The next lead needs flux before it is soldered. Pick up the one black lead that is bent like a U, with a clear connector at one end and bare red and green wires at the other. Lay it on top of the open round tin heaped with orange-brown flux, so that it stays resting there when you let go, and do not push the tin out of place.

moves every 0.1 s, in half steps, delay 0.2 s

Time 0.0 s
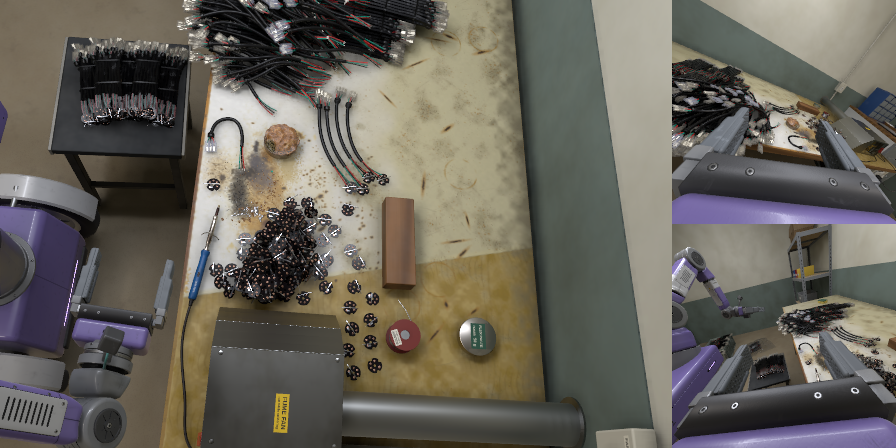C567 R461716316511507599599503489094e403659269 L440734461596507473476472407094e374657462

hold
R501504512498502502500
R503512532496508504500
R504522559492514503500
R508532583487520505500
R510540598485524509500
R510542601485526509492
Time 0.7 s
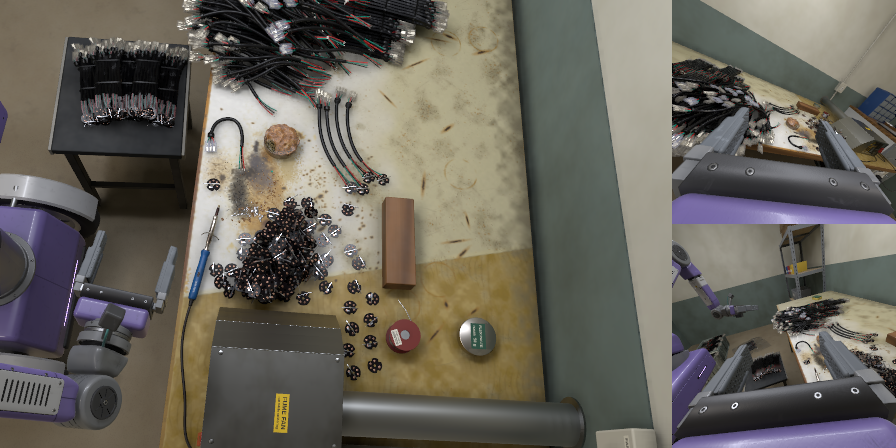C567 R462720328520513597598505479094e403655272 L440734461596507473476472407094e374657462

R510544601485526509500
R510544600485526509488
R510546600485526509500
R510546600485524509488
R512548598483524508500e539504572
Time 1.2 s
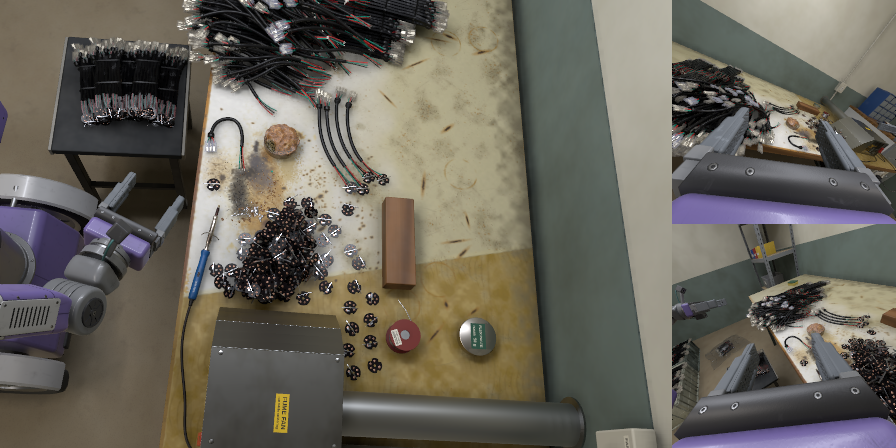C567 R465732355540528587590508456074e407653282 L440734461596507473476472407094e374657462

R514550598483526508488
R514552596485526509500
R517552594485526509488
R516546578485524507500
R514534558489518505500
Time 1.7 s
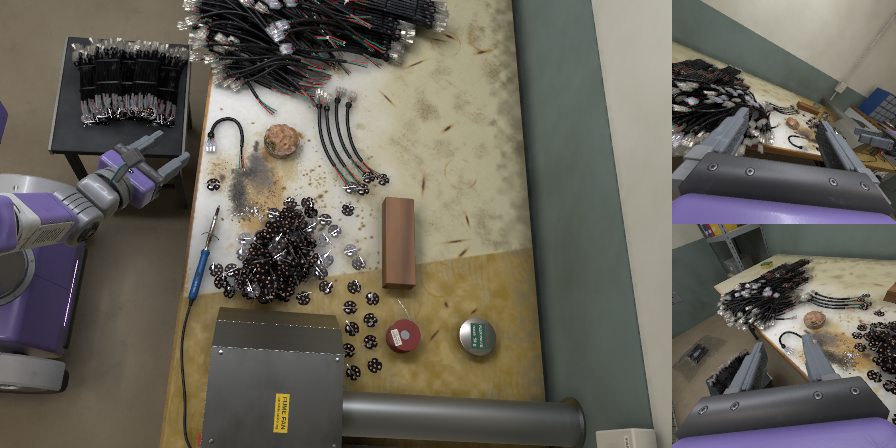C567 R468746381555543572577507437039e417655306 L440734461596507473476472407094e374657462

R512528541494514503500e494502596
R510528537494512503500e470492638
R510528539494512503490e440494675
R512528541494514503500e414516694
R516530542492514503500e398544691
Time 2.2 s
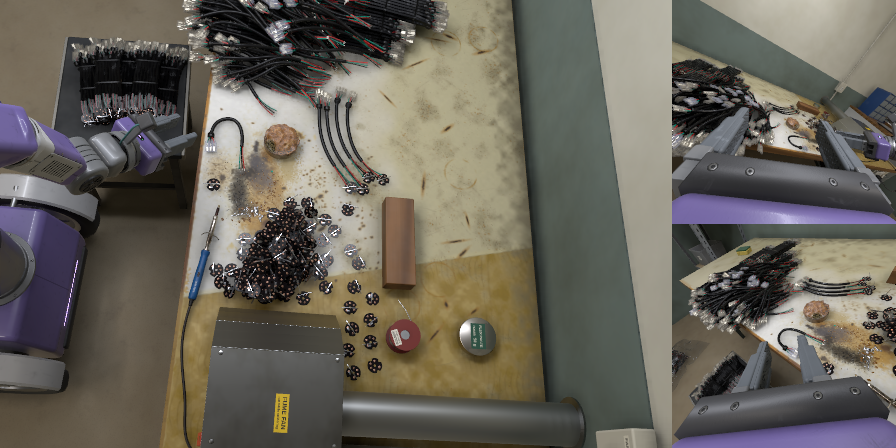C567 R470755393561551560568504427028e412656340 L440734461596507473476472407094e374657462

R518530544492514503500e397566667
R519534546492514503500e410582632
R525546549494514503500e432594600
R527554547494512503500e457594570
R525548533e484574539
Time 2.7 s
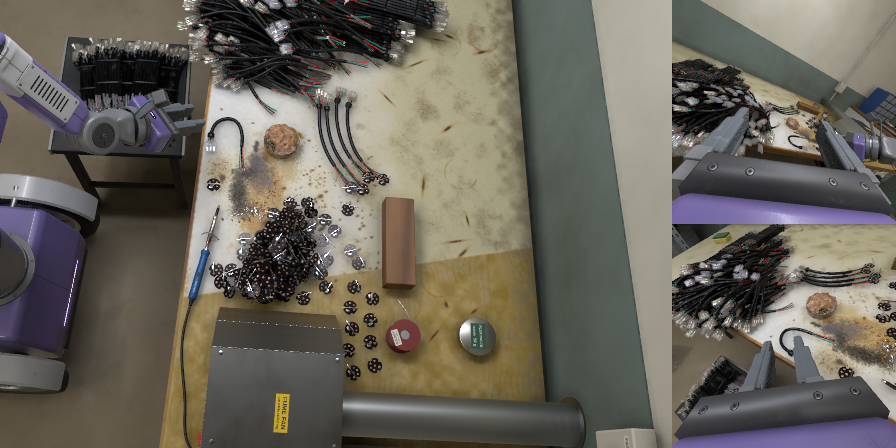C567 R475764405566557549559501419028e388673378 L440734461596507473476472407094e374657462

R516532518
R510518505
hold
R500502500
hold
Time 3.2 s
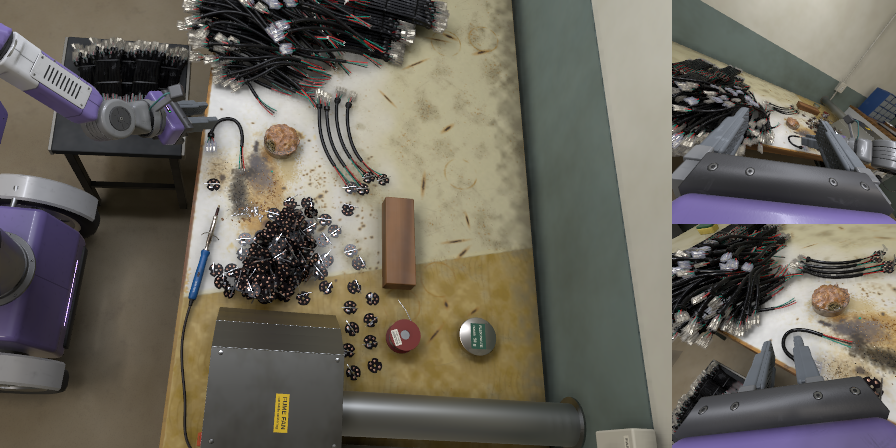C567 R479772410567558546557500418028e387684383 L440734461596507473476472407094e374657462

R502502502
R507508507
R515516514
R524526519500498500500
R528532521
R524536519
